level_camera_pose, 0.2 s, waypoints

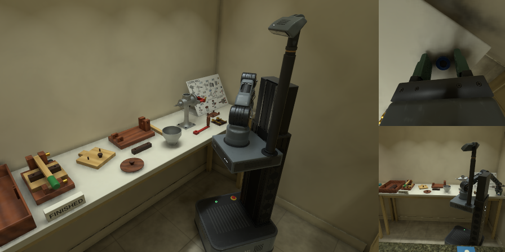R 498 726 1781, 3 93 37, 100 0 -8, 50. Base. Camera 745, 1 44 90, 100 -2 0
R625682695503593537600500492050 B500500500

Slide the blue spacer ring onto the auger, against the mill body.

R625682695503593536600500492010
